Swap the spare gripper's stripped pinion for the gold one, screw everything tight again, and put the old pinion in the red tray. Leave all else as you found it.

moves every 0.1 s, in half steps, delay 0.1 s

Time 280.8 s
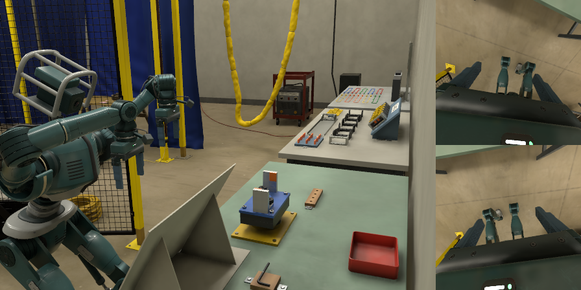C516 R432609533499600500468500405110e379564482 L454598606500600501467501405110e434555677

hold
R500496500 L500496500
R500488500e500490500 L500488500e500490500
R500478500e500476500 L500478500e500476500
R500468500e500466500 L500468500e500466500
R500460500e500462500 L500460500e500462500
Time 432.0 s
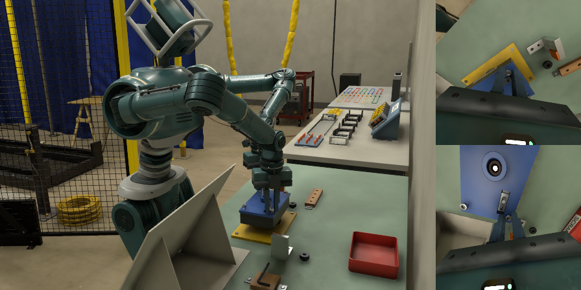C516 R538631521499600500600501498015e494534477 L534631566500600500598500519015e563547629

R497500499501524502500 L500500500500524500500
hold
R497500499500492500500 L500498500500492500500
R497500499498450501500 L500498500500450500500
R498498501498406501500 L500498500500406500500
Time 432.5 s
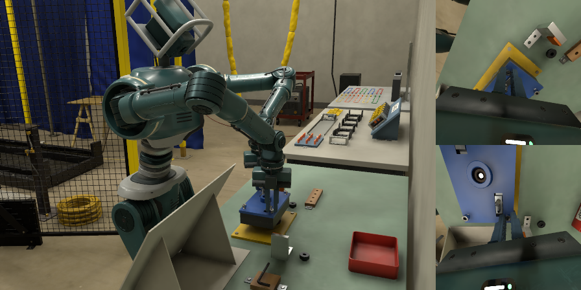C516 R538631521500600500599500484011e494534477 L534631566500600500600500506011e563545628

R499498498500386500500 L500498500500386500500
R500498500500382500500e497508495 L500498500500384500500
R500498500500382500500 L500498500500384500500
R500498500500382500500 L500498500500382500500e501510506
R500498500500382500500 L500498500500382500500
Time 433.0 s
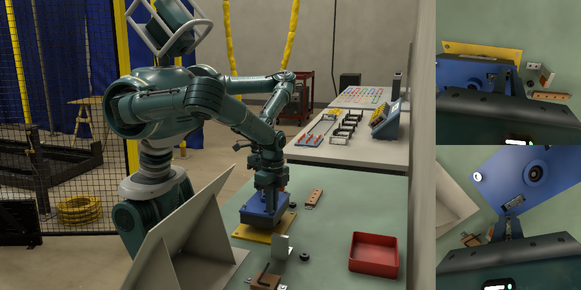C516 R538631521499600500562501579011e494537476 L534631566500600500543500590011e563549630

R500498500500382500500e498506496 L500498500500382500500
R500498500500382500500 L499498498500382500500
R500498500500382500500 L499498498500382500500e501506502
R500498500502382499500 L499498498500382500500
R500498500502382499500e499506498 L499498498500382500500
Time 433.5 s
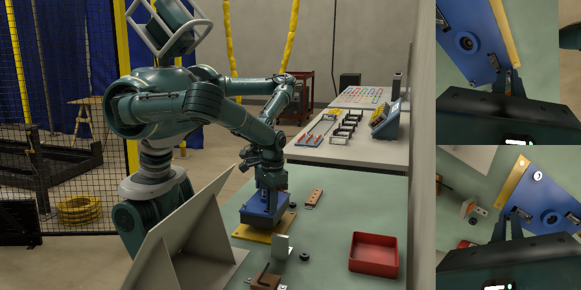C516 R538631521499600499457500590011e493539474 L534631566500600500438500579011e563552631

R500498500500382500500 L499498498500382500500
R500498500500382500500 L499498498500384500500
R500498500502382499500 L501498497499384498500
R500498500502382499500e498502496 L501498497497382499500e501514506
R500498500500384500500 L501498497497382499500
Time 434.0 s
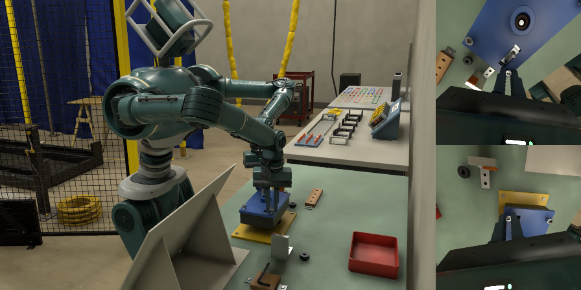C516 R538631521499600500400499501011e492541473 L534631566500600500402500481011e563556632

R498498501500384500500 L501498497500382500500
R498498501502382499500 L501498497500382500500e499512503
R498498501500382500500 L501498497497382499500
R498498501500382500500e500502500 L502498499497382499500
R498498501500382500500 L502498499499382498500
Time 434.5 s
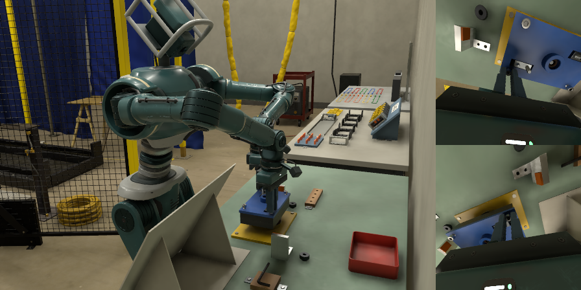C516 R538631521499600499454499411011e492543473 L534631566500600500474500403011e563560634

R498498501500382500500 L502498499500382500500e497516504
R500498500500390500500 L502500499500392500500
R499498498500432500500 L500498500500432500500
R499496498500476500500 L500496500
R500496500 L500496500500496500500
